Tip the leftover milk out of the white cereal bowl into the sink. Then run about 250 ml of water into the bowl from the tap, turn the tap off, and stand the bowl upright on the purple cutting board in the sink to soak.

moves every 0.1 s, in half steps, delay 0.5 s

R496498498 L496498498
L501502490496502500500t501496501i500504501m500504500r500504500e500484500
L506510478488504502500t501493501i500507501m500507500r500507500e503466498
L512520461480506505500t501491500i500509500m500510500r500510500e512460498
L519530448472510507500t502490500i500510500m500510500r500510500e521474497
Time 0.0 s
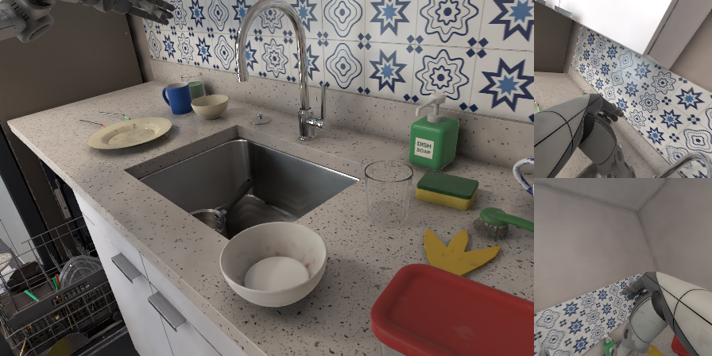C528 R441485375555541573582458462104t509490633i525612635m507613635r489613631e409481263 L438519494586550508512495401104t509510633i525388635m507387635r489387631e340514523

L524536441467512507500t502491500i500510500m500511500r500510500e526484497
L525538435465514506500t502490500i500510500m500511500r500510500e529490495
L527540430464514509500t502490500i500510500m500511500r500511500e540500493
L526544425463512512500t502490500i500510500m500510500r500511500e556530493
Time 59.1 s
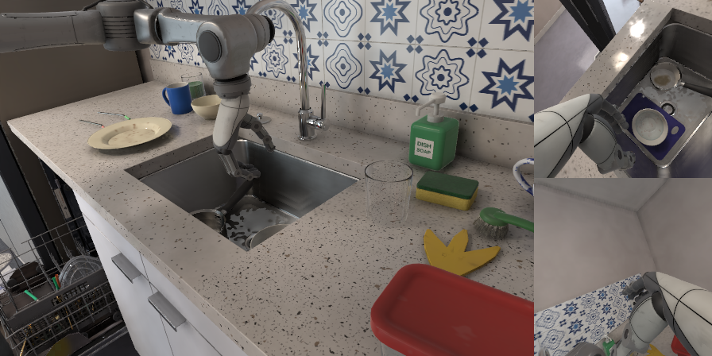C528 R441485374554541573582458462104t509490633i525612635m507613635r489613631e409481264 L485585428555579528570438536040t514477634i525421636m506421636r489420631e417522477

hold
hold
hold
hold
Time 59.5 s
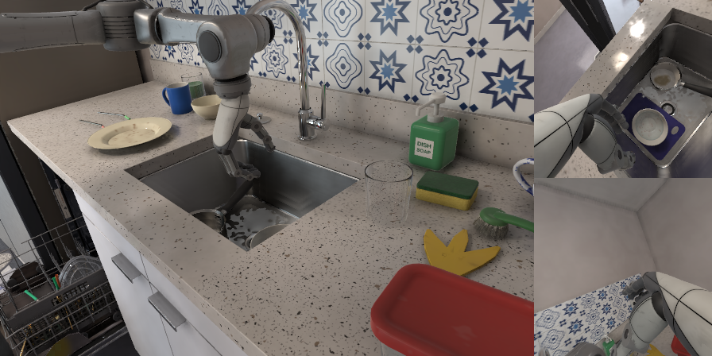C528 R441485374554541573582458462104t509490633i525612635m507613635r489613631e409481264 L485585428555579528570438536040t514477634i525421636m506421636r489420631e417522477

hold
hold
hold
hold
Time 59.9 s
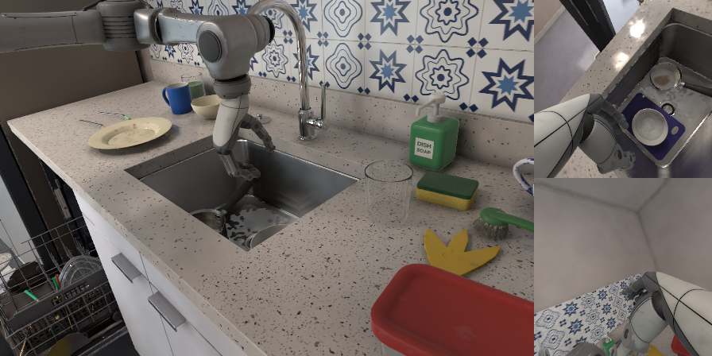C528 R441485374554541573582458462104t509490633i525612635m507613635r489613631e409481264 L485585428555579528570438536040t514477634i525421636m506421636r489420631e417522477

hold
hold
hold
hold
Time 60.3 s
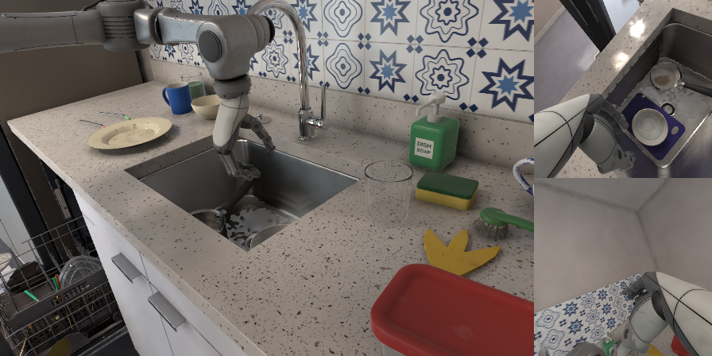C528 R441485374554541573582458462104t509490633i525612635m507613635r489613631e409481264 L485585428555579528570438536040t514477634i525421636m506421636r489420631e417522477

done
